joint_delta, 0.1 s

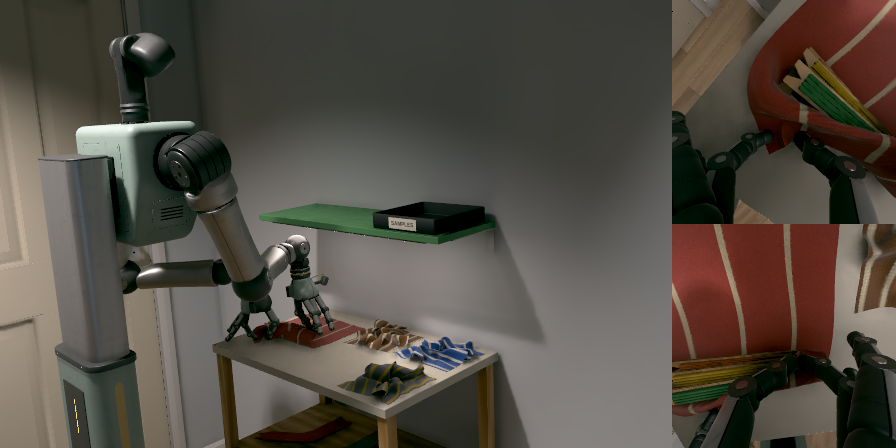R joints 22 -6 -41 74 40 -99 89, 520 -12 45, 2 -8 -100, 3 -100 8, 0, tips 0 6 141, 23 77 145, 0 23 145, -23 78 145. L joints 2 12 -42 103 23 -93 150, 425 90 19, 15 8 -98, 65 -76 4, 22, tips 0 20 145, 23 -103 129, 0 -20 147, -23 -98 133. Torso joints 846. Base. Camera -725 -1553 701, 66 73 -18, 74 -67 -6

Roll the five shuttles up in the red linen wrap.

Rt500502499i500500500m500495499r500500500 L499503498502501505502490t500494500i500500500m500505500r500496496 B500500500
